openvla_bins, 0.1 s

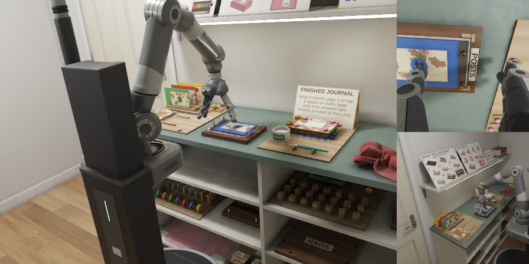R 93 -78 1618, 10 92 37, -78 -16 61, 141, tips 0 -84 179, 30 92 179, 0 80 180, -30 97 176. Base. Camera 1435, -11 -92 -37

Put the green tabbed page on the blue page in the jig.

128 128 128 128 128 128 255 128 127 127 128 128 128 128 130 127 128 128 128 128 128 128
